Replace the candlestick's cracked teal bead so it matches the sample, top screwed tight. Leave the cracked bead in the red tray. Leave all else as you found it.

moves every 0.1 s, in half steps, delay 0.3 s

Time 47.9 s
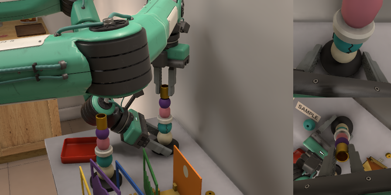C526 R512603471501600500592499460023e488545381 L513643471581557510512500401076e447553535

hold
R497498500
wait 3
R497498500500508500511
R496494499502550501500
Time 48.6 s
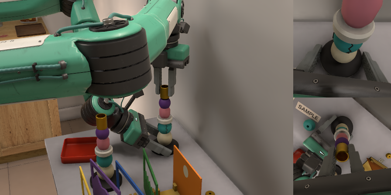C526 R512603471501600500592499460023e488545381 L513643471581558510512500401076e447553535

R496490499500596500500
R498492499500620500500
R498498499500624500500
R498502499500624500500e499490504
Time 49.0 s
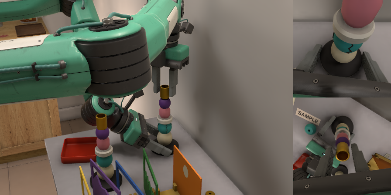C526 R512602471500600500580500440034e488545381 L513643471581558510512500401076e447553535

R497500500498624499500
R499500502498624499500
R497500500500626500500
R497500500500624500500e498488503
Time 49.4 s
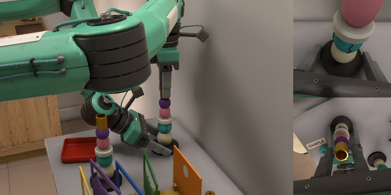C526 R512602471500600500503500400034e488543380 L513643471581558510512500401076e447553535

R497500500500626500500
R497500500498624499500
R498500499498616499466
R500498500500570500500
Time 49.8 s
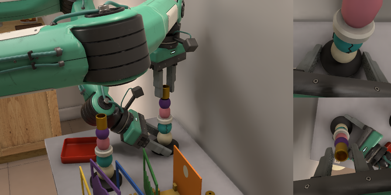C526 R512603471500600500424500435034e487540381 L513643471581558510512500401076e447553535

R497498500500514500500
R497498500500450500500
R497498500500404500500
R497498500502382501500e502510501
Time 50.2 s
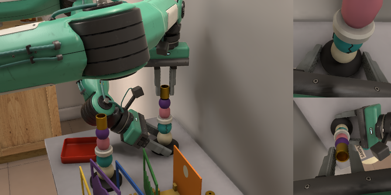C526 R512603471500600500400500494024e487538381 L513643471581558510512500401076e447553535

R497498500502378501500
R497496500502378501500
R497496500502378501500
R497494500502376501500
